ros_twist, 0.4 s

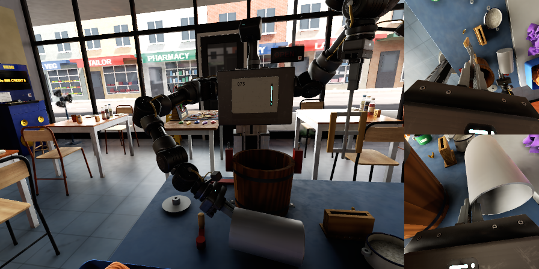R 599 -79 66, 12 82 -56, 99 -15 -1, 5. L 485 245 441, 0 0 -100, 77 -64 0, 9. Base. Camera 1150 -84 482, -95 -17 -26, -16 99 -5

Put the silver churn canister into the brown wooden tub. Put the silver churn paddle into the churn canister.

right_twist: {linear: {x: 0.005, y: -0.048, z: 0.106}, angular: {x: -0.67, y: 0.10, z: 0.08}}
right_gripper: {position: 0.000}
left_twist: {linear: {x: 0.000, y: 0.000, z: 0.000}, angular: {x: 0.00, y: 0.00, z: 0.00}}
left_gripper: {position: 0.000}
cmd_vel: {linear: {x: 0.000, y: 0.000}, angular: {z: 0.000}}
